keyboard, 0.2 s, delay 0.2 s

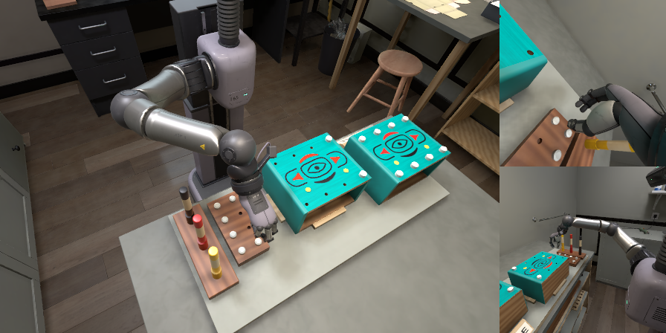R 52 569 259, -1 100 1, 50 1 -87, 24, tips 12 21 105, 20 57 105, 5 58 106, -8 34 55. Base. Camera 708, 4 80 60, 100 -4 0

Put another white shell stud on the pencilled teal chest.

> f7
